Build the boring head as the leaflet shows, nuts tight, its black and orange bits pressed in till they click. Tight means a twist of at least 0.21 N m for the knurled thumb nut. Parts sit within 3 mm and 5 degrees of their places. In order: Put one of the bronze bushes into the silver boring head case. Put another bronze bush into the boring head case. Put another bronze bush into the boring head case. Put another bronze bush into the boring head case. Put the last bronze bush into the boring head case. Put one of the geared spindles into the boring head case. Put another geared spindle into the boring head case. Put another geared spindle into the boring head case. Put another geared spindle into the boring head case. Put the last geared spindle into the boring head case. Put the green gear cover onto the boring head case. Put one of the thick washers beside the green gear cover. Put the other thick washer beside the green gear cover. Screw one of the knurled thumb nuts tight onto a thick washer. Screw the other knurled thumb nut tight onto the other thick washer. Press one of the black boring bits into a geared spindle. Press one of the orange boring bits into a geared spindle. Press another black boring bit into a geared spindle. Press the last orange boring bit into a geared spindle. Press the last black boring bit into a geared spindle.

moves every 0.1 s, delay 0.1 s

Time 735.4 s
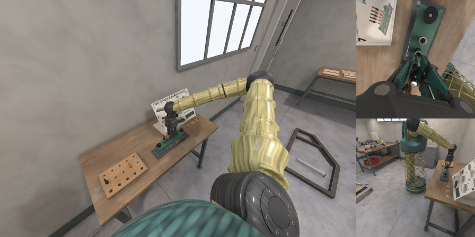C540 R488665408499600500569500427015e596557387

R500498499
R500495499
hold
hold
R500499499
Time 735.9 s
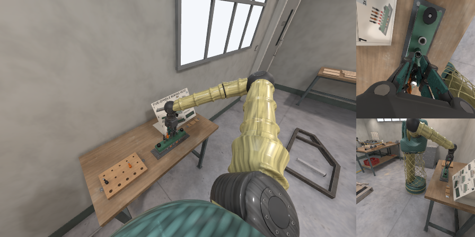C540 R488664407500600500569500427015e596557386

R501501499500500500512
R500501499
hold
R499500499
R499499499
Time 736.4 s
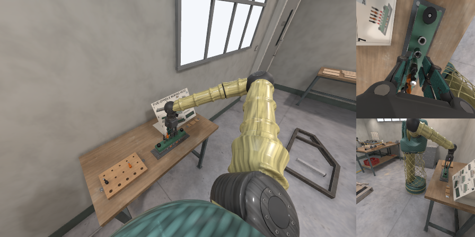C540 R488664407500600500569500427028e596557386

R500490499
R500480499
R500471499
R498465500
R497460498e507494495
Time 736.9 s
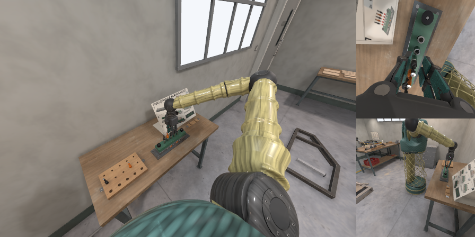C540 R488657407500600500569500427028e599556385

R494459495e505492496
R483465486e492487502
R472475477e477483508
R463491470e467481512
R459504467e458483515
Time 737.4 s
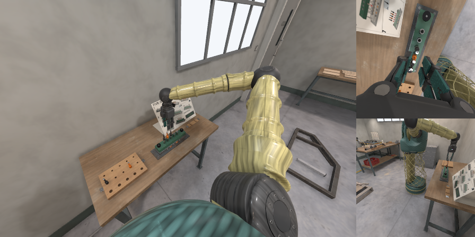C540 R481639402500600500569500427028e596550384

R458510466e454483515
R458511466e451486514
R458512465e449490513
R457511465e448492512
R457511465e445492509
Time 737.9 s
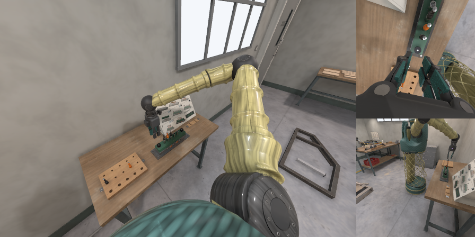C540 R460643383501600500569500427028e571542392

R457512465e444494507
R458512465e443497505
R458512466500500501503e444499503
R459515467e444502501
R461520469e444507499
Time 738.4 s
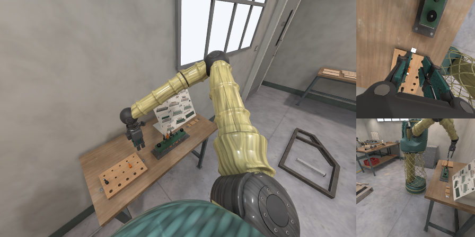C540 R437650365501600500569500427028e540539395

R469527475e452512499
R478534482e462518500
R488538491e475522502
R495539497e484524503
R499537499e489522503
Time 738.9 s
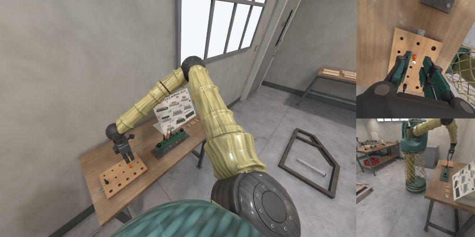C540 R423665353501600500569500427031e517545395

R500533500e490520502
R500528500
R500522500
R500515500
R500507500
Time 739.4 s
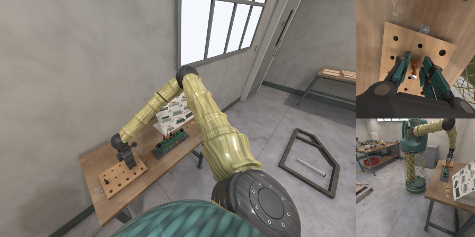C540 R423682352500600500569500427031e511555396

R500503500
hold
hold
hold
R500500499500500500469
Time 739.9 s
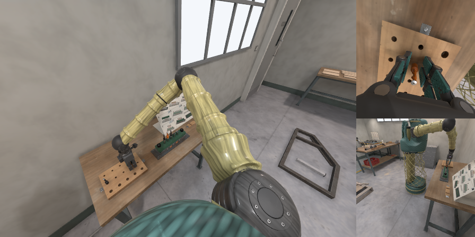C540 R422684353500600500569500427031e510556396

hold
hold
hold
R500494500
R500485500e506493500
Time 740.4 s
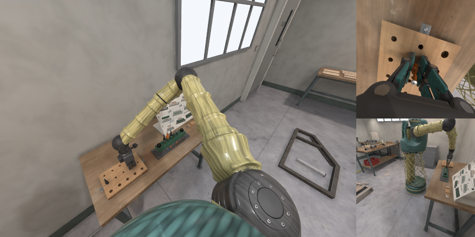C540 R423684352500600500569500427015e510556396

R502472501e513486500
R506460505e522477500
R514455511e532473500
R523458519e541477500
R531466525e550485501
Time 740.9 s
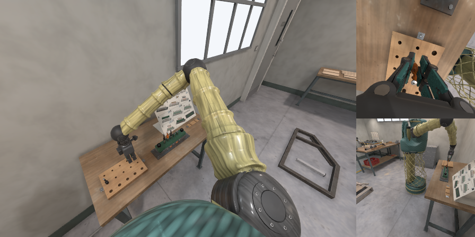C540 R427666356499600500569501427015e520547396

R536475530e555492501
R538480533e555494499
R539481533e553496496
R539480533e555498494
R539481533e555502493
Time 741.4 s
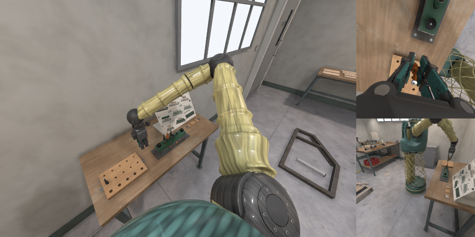C540 R446652373499600500569501427015e549541396

R539481533e553502491
R540481533e551502488
R539481533e550506487
R538481532e546510487
R538481533e544510486
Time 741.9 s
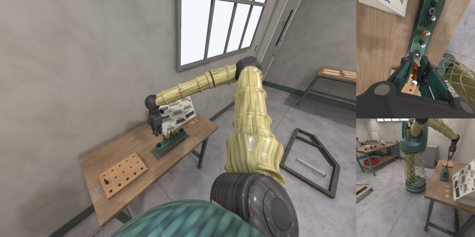C540 R467642391499600500569500427015e579543390

R539481534e541512485
R538484533
R537490531
R531502526
R522517519
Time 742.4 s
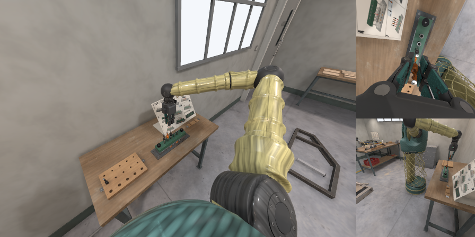C540 R487635408499600500569500427015e601550383

R513531512
R507541506e499512503
R503541501e495511505
R501533500e496507504
R500520499
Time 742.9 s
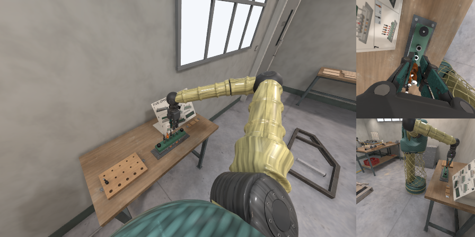C540 R493653413500600500569500427015e603556382

R499510499
R498504499
R499502499
hold
hold
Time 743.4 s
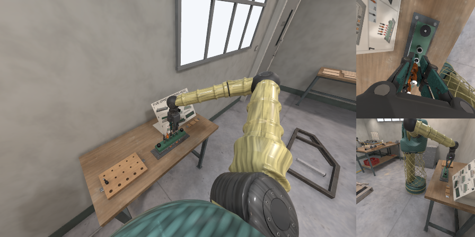C540 R493658413500600500569500427015e601557384

R499499499
hold
hold
R503502499
R505504499
R504505499
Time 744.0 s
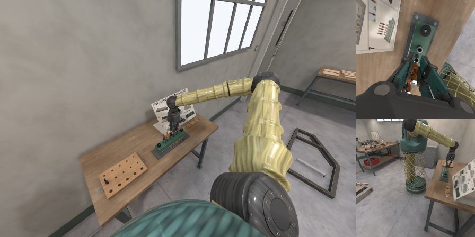C540 R493658413500600500569500427015e602557383

R501504500
R500505500
R499505499
R500506499
R500507499
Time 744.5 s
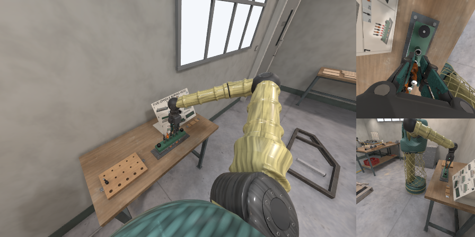C540 R494661413500600500569500427015e602558383

R500508499
R500510499
R500510499
R500511499
R500511499
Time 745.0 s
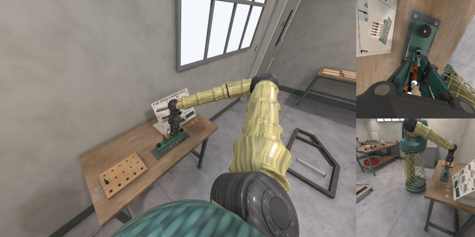C540 R494664413500600500569500427015e600558385

hold
hold
R500504499
R500501499
R500498499
R500496499
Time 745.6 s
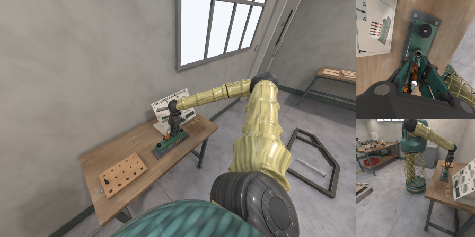C540 R494665413500600500569500427015e600558384

R500495499
hold
R500497499
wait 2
R500499499
R500501499500500500512
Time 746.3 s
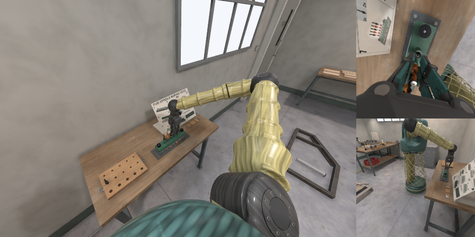C540 R494664412500600500569500427015e601558384

hold
R499501499
hold
R499498499
R500490499e504502498
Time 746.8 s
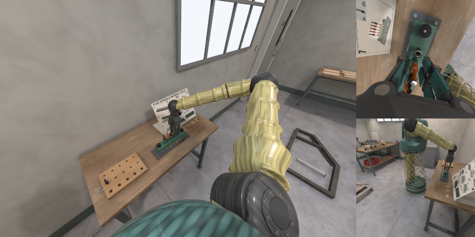C540 R494665412500600500569500427028e600558384

R500480499e507501496
R500472500e508498495
R499466500
R497460498
R494459495
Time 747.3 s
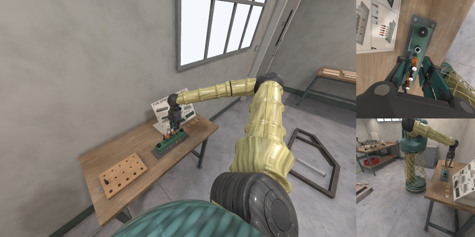C540 R494652412500600500569501427028e604558382

R484463486
R473471477e481483507
R465486470e473482511
R460499465e463483515
R459506465e457483516
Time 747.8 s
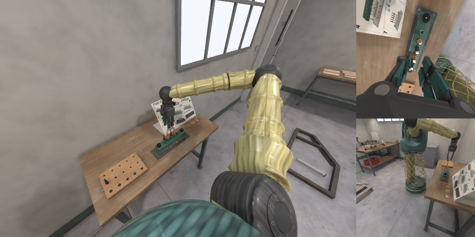C540 R482637402500600501569500427028e599550383

R458507465e455483515
R458508464e453486514
R457507463e450487513
R457508464e448487511
R458508465e448490509
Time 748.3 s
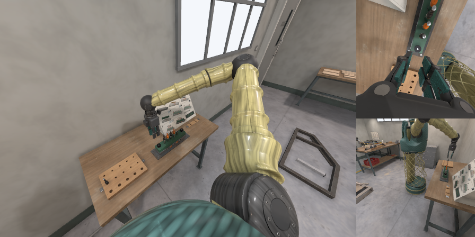C540 R459642382501600501569500427028e574541391

R458507465e447491507
R459508464e446493505
R458508464e444495503
R458508464e445497501
R458507465e444498498
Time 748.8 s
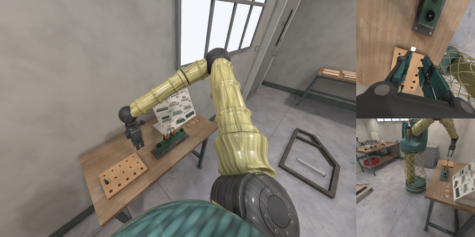C540 R437646363500600501569500427028e544536394

R458508465e444500496
R458508465e444501494
R458508465500500500503e445502492
R458507465500500500503e445503489
R459508465e448505488
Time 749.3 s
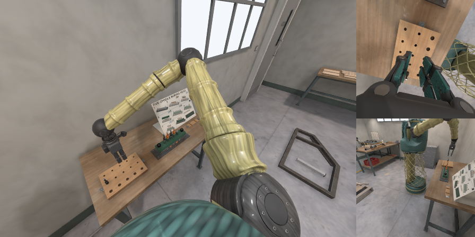C540 R415650344501600501569500427031e513535391

R461512466e450508487
R464518469e453512487
R472525477e461517489
R481531484e471520493
R490535492e479522496
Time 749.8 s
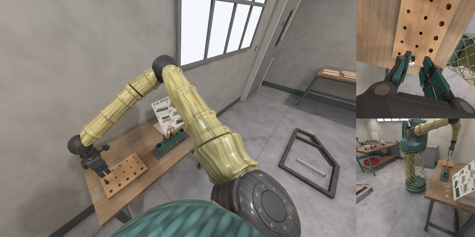C540 R397659329501600500569499427031e487541384

R496537497e486522499
R499536499e491521501
R500532500e493520501
R500527500
R500522500
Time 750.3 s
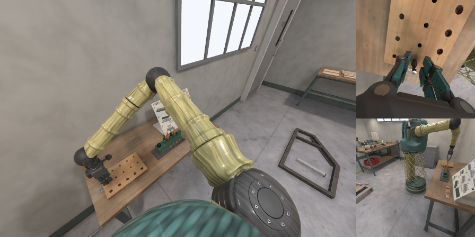C540 R395678327501600500569500427031e478552383

R500515500
R500507501
R500503500
hold
hold
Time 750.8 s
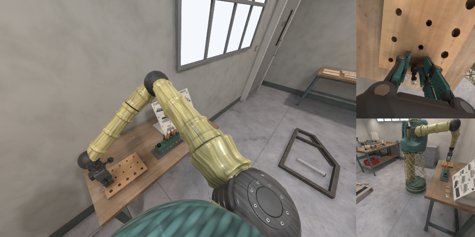C540 R395684327500600500569500427031e476556382

hold
R500500500500500500469
hold
hold
hold
hold
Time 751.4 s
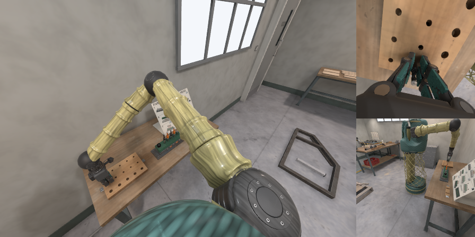C540 R395684327500600500569500427015e476556382

hold
R500494500
R500484500e506492502
R505472504e515484505
R514463511e527476509
R524463520e537474512
R533470528e546478515
